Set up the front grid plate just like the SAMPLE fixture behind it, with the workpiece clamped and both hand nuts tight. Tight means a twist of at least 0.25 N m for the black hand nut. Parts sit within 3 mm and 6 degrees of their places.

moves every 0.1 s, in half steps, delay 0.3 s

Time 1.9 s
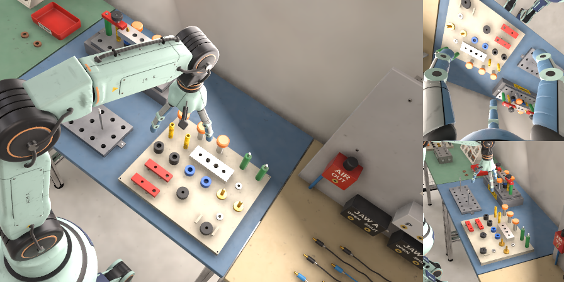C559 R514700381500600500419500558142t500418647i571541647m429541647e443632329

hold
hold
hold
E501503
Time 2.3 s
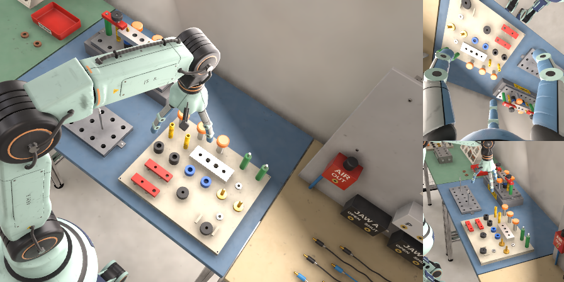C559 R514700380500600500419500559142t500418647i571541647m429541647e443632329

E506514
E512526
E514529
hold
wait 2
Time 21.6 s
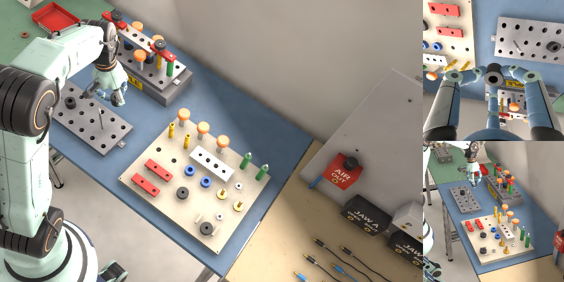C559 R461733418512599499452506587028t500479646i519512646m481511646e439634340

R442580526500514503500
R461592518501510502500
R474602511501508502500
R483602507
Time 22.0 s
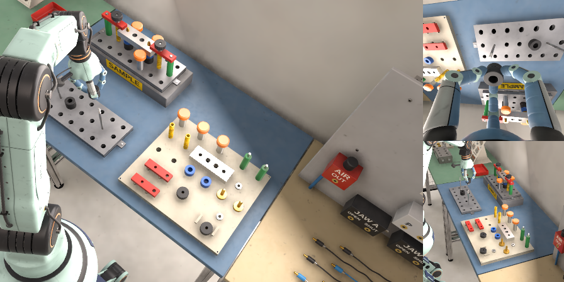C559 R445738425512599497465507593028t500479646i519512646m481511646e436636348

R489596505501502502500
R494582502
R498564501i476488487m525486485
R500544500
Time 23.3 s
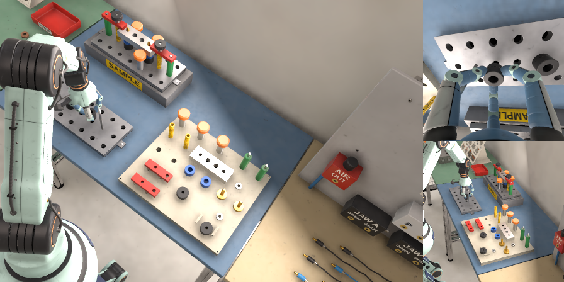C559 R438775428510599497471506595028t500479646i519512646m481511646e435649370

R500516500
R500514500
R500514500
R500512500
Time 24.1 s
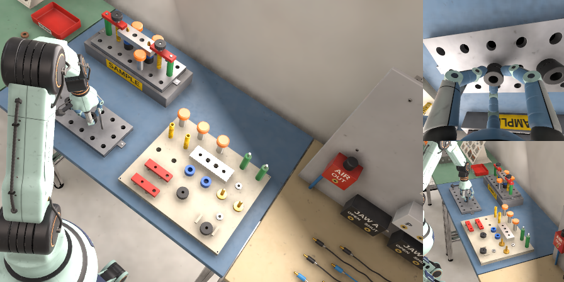C559 R438782428510599498471505595028t500479646i519512646m481511646e435652373

Rt500499500i499500500m501500500
Rt500498500i502501500m498501500
Rt500496500i503502500m497502500
Rt500492500i506504500m493504500
Ri507503500m493504500
Ri504502500m496502500
hold
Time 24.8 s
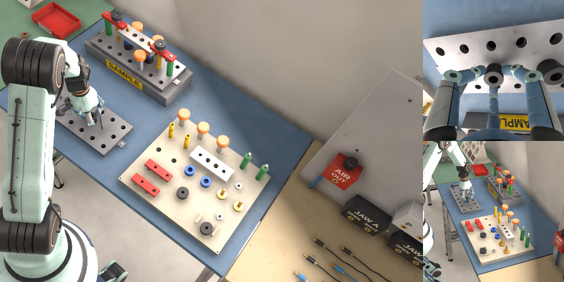C559 R438782428510599498471505595034t500476646i522513647m478513647e435652374

R500486500
R500462500
R502434499
R503410498
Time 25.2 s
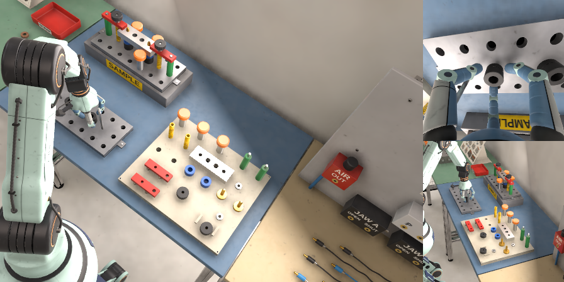C559 R438782428510599498471505595047t500469646i527516647m473516647e435652374

R505396497498498501500
R508392494498496501500
R514396492498496501500
R519394489500494500500
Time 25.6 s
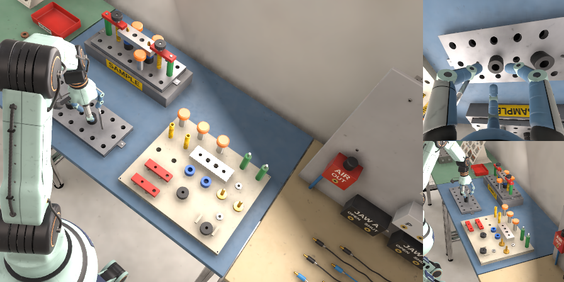C559 R438769428510599498471505595047t500469646i527516647m473516647e435646366

R525396487500490500500
R536400482498486501500
R552414476498480501500
R566430468498474501500
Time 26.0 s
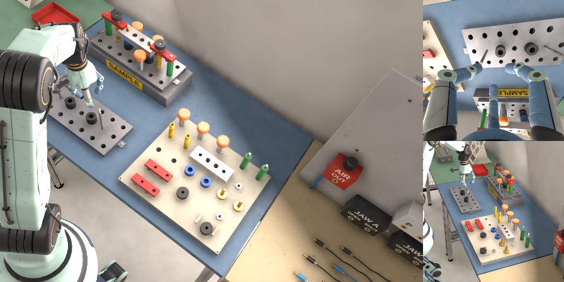C559 R441745426509600499467504594047t500469646i527516647m473516647e436638352

R578458462498472501500
R585488457500468503500
R589514457500466503500
R588532458498466501500
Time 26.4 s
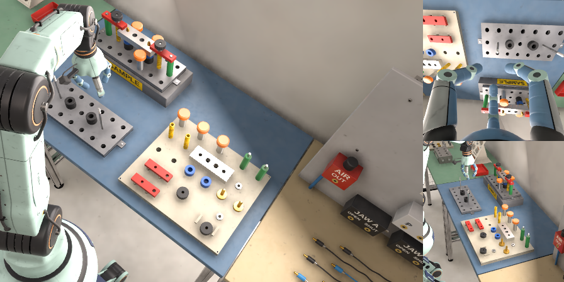C559 R452726421508600500453504588047t500469646i527516647m473516647e437633339

R590540458498466501500
R589542457498466501500
R589542457500466500500
R589544457498466501500
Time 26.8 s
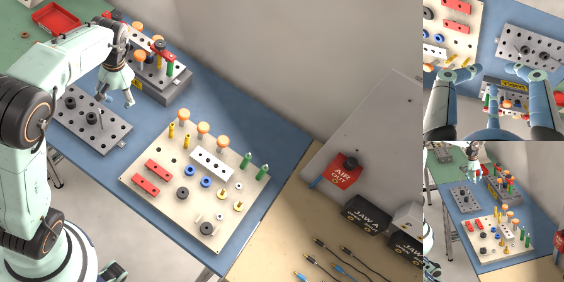C559 R471727411505600502433503574047t500469646i527516647m473516647e439632334

R590544458497466500500
R589544459497466500500
R588550458498466501500
R584554460498468501500
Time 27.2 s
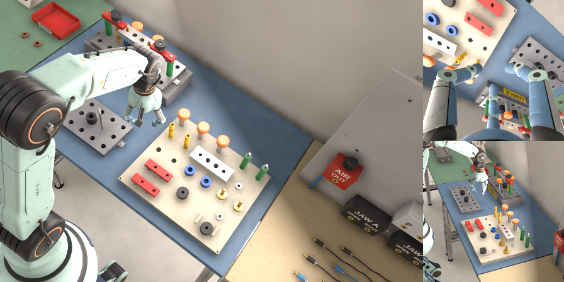C559 R490737401502600502416501554047t500469646i527516647m473516647e444634336

R580564464497470500500
R576574466499472498500
R562580471499476498500
R552592476497480500500
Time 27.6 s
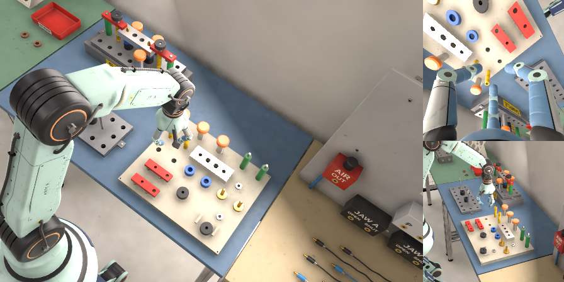C559 R509747392500600502405500532047t500469646i527516647m473516647e454637341

R537592483499486498500
R523584491499492498500
R509570496
R504554499
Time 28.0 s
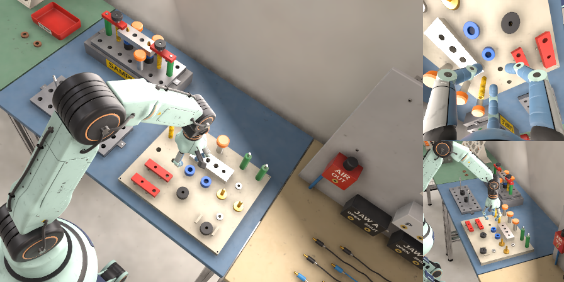C559 R523765385499600500401499513047t500469646i527516647m473516647e468645347

R500536500502500499500
R498524501
R500514500
hold
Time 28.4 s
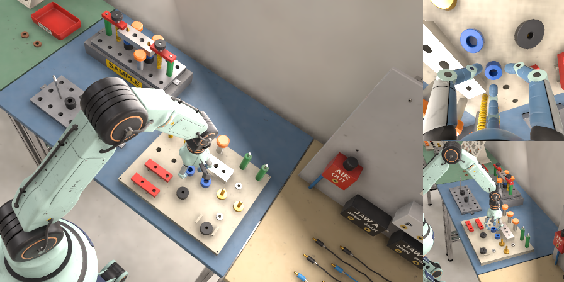C559 R526780384500600500400500510047t500469646i527516647m473516647e477653352

hold
hold
Rt500504500i496497500m505497500
hold
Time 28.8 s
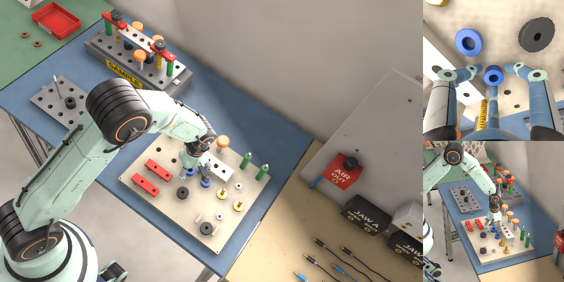C559 R526783384500600500400500510047t500469646i527516647m473516647e478654353

Rt500504500i496497500m505497500
Rt500504500i496497500m505497500
Rt500504500i496498500m505497500
Rt500504500i495498500m505497500
Rt500504500i499500499m501500499
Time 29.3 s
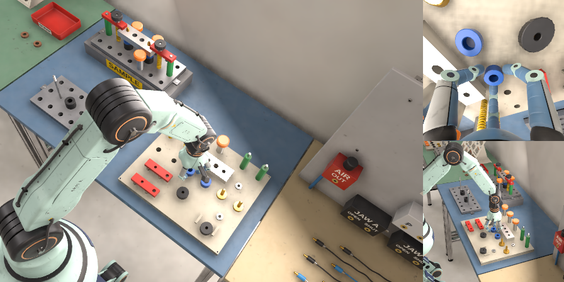C559 R526783384500600500400500510037t500473646i523513647m478513647e478654353

Rt500504499i494497498m507496497
Rt500510495i484491492m516491491
Rt500517492i476486487m524486486
Rt500518491i476486486m525486485
hold
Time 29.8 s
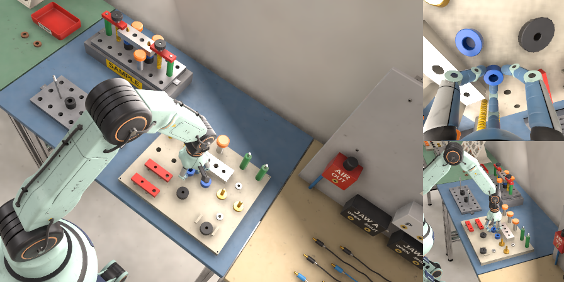C559 R526783384500600500400500510031t500477647i521512647m480512647e478654353

R500498500
R500494500m524486486
R500484500
R500476500
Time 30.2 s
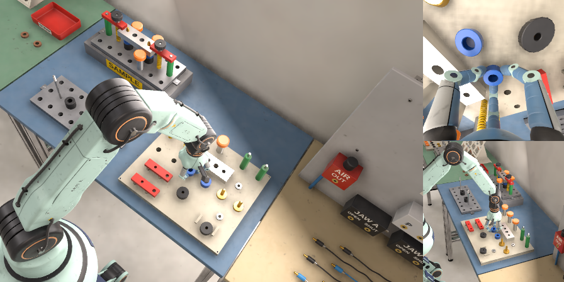C559 R526783384500600500400500510028t500478646i520511646m482511646e478654353

R499474498
R500478500
R500488500
R500494500
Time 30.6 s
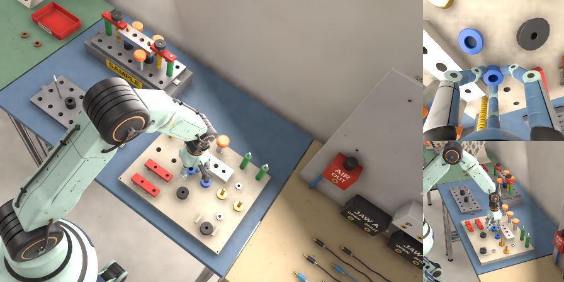C559 R526780384500600500400500510028t500478646i520511646m482511646e477653352

hold
hold
R495474503
R486448508
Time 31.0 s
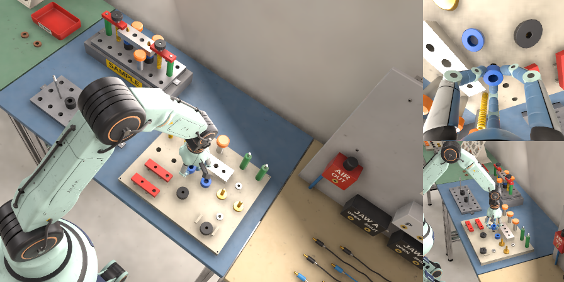C559 R526777384500600500400500510028t500478646i520511646m482511646e475651351

R464432518
R442428529500502500500i476488486m523486486
R424438539
R415450545498502501500
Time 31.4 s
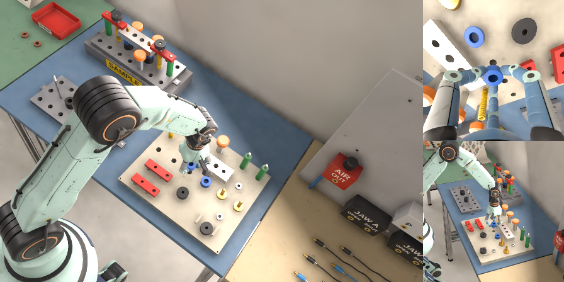C559 R526773384500600500400500510028t500478646i520511646m482511646e472648349

R410464549498504501500
R406472551
R404476551500502503500
R402480552500504503500
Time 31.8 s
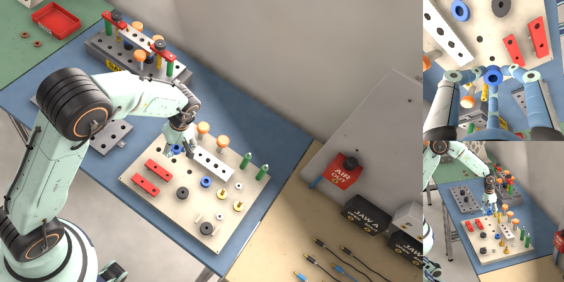C559 R510758392501600500401501511028t500478646i520511646m481510646e459641346

R404482551
R404482551501504502500
R402480552
R403482554500504503500
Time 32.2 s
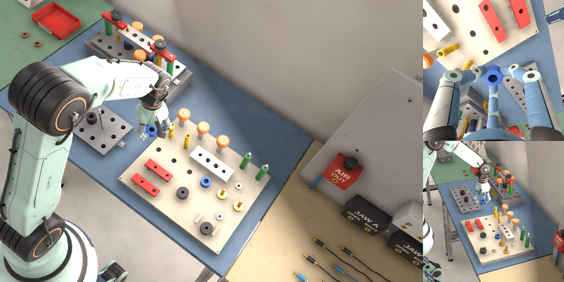C559 R489753404501600499401501514028t500478646i520511646m481510646e450638345

R406482551
R405482552500502503500
R404482551501504502500
R404484551501504502500
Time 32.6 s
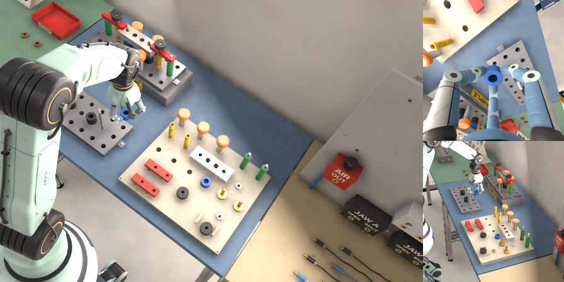C559 R468748415501600499401501517028t500478646i520511646m481510646e444637347

R402488552
R403496554500504503500
R405514552
R411534551501502502500
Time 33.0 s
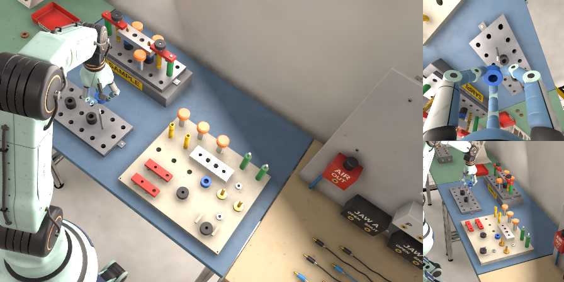C559 R447745426500600499402501519028t500478646i520511646m481510646e439638351

R426558540500502500500
R441576531
R463584521501502502500
R482582513
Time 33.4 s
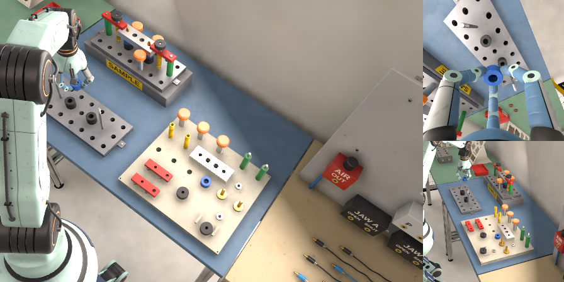C559 R427747438500600498402500521028t500478646i519511646m481510646e433643362

R493562505
R498538501
R500518500
hold
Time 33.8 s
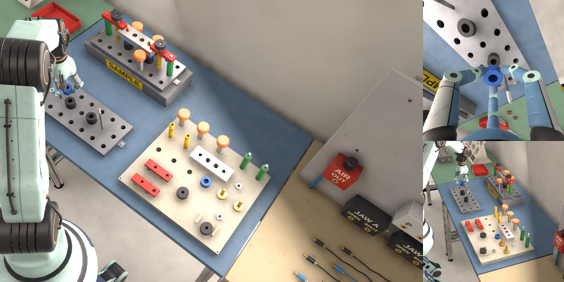C559 R418764442500600498403501522028t500478646i519511646m481510646e429651373

hold
hold
R502502499502500499500
R502506499
